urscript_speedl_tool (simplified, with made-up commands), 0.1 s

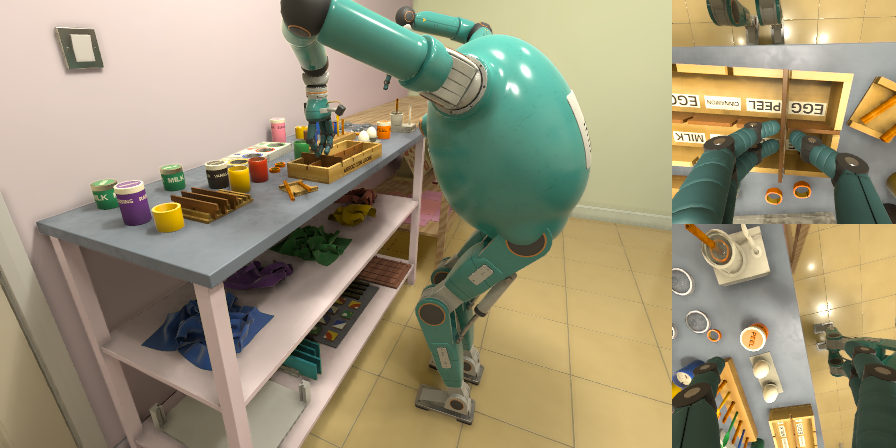R 253 124 1532, 1 100 0, 79 0 -61, 126, tips 0 -75 146, 12 74 147, -12 74 147. L -52 255 1075, 2 100 4, -52 4 -86, 10, tips 0 14 145, 12 -12 146, -12 -13 146. Base. Camera 1167, -1 41 91, 100 3 0

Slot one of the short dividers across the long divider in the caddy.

right: speedl(in_tool([0.000, 0.000, 0.000, 0.00, 0.00, 0.00]), a=5)
right: rq_move(0)
right: set_thumb([0.000, 0.000, 0.000])
right: set_index([0.000, 0.000, 0.000])
right: set_middle([0.000, 0.000, 0.000])
left: speedl(in_tool([0.000, 0.029, -0.025, -0.21, -0.04, 0.01]), a=5)
left: rq_move(233)
left: set_thumb([0.000, 0.000, 0.000])
left: set_index([0.000, 0.000, 0.000])
left: set_middle([0.000, 0.000, 0.000])
set_base([0.000, 0.000, 0.00])
